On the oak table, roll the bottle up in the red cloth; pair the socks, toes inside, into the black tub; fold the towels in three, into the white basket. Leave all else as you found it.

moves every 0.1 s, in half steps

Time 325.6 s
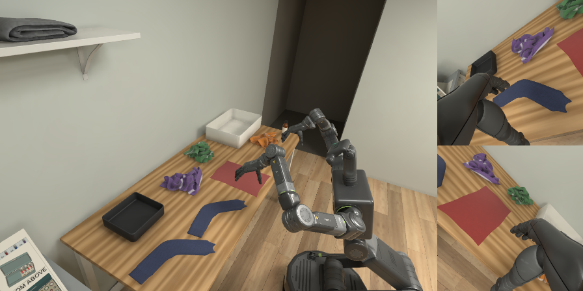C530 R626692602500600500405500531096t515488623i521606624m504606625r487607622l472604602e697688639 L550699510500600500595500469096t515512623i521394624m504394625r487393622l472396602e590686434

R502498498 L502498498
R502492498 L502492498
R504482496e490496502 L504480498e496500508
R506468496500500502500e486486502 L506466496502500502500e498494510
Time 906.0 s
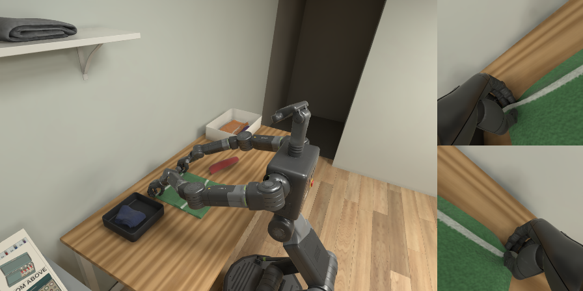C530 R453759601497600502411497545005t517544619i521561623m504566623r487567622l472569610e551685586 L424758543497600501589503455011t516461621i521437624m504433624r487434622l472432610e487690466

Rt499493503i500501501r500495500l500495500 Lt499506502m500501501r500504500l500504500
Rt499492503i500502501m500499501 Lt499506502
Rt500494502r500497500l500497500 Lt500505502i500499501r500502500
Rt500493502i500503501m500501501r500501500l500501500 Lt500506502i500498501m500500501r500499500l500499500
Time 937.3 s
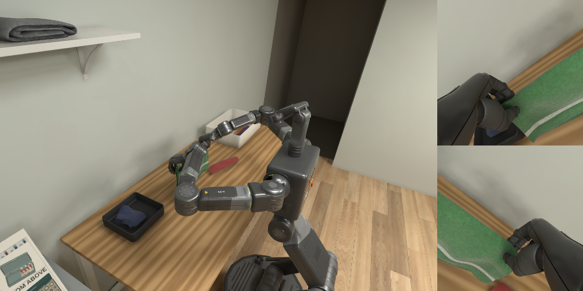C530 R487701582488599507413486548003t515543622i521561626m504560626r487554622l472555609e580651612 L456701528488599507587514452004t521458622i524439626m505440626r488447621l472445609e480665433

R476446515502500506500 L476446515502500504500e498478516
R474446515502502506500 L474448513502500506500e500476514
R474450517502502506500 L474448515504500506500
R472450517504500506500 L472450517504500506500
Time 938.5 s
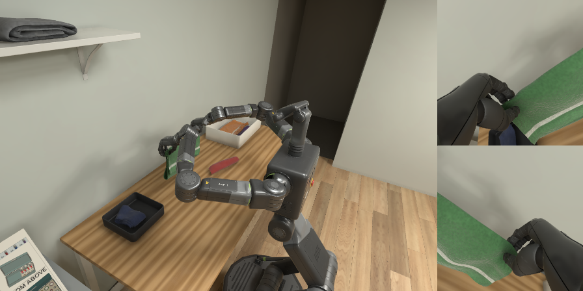C530 R474680590480597511415478547003t515543622i521561626m504561626r487554622l473554609e576644609 L443680535480597511585523453004t521458622i524438626m505439626r488447621l472445609e480657441

hold
L502498500
hold
B500499500
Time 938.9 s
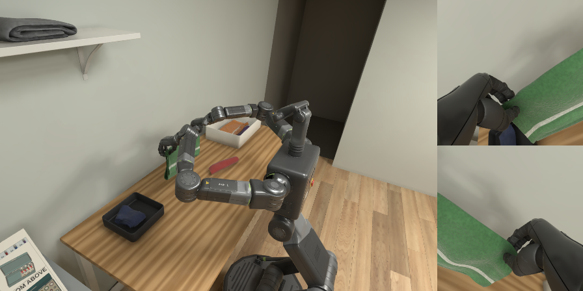C530 R474681590480597511415477547003t515543622i521561626m504561626r487554622l473554609e576644609 L443680536480597511585523453004t521458622i524438626m505439626r488447621l472445609e480657441

B500495500
B500490500
B500485500
B500480500
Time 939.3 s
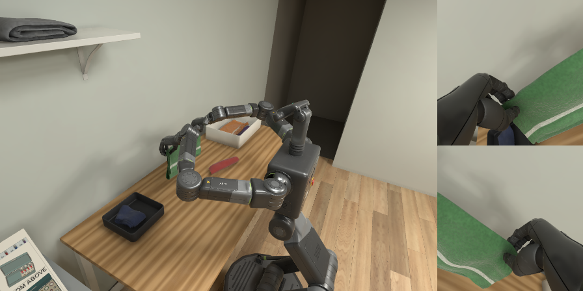C530 R475680592480597511415478547003t515543622i521561626m504561626r487554622l473554609e578645612 L444680537480597511585523453004t521458622i524438626m505439626r488447621l472445609e482657444

B501475500
B501471500
B501466500
B500461500
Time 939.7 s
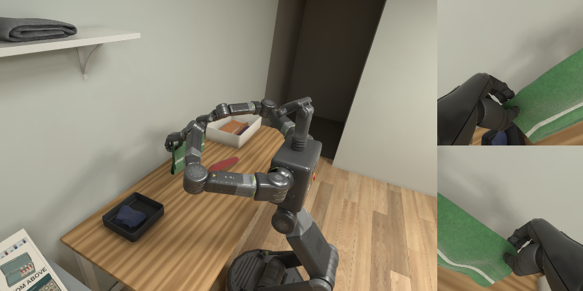C530 R481681604480597511415478547003t515543622i521561626m504561626r487554622l473554609e583645622 L450680549480597511585523453004t521458622i524438626m505439626r488447621l472445609e487657455

B500457501
B501454500
B501450500
B501446500
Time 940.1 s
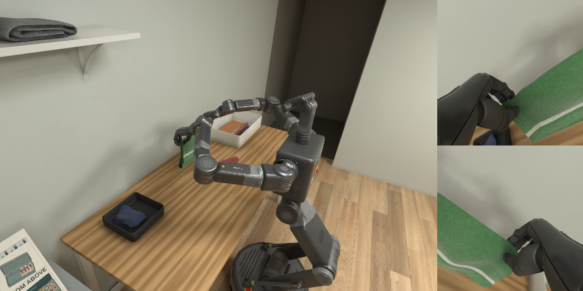C530 R490680621480597511415477547003t515543622i521561626m504561626r487554622l473554609e593644639 L460680566480597511585523453004t521458622i524438626m505439626r488447621l472445609e496657472

B501442501
B501439501
B501437500
B501434500
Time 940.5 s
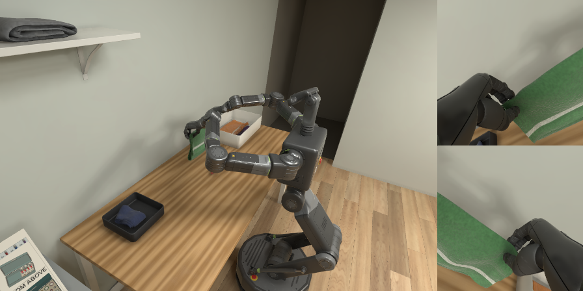C530 R500681640480597511415478547003t515543622i521561626m504561626r487554622l473554609e604645662 L470680585480597511585523453004t521458622i524438626m505439626r488447621l472445609e509657494

B501433500
B501432501
B501430500
B501429500
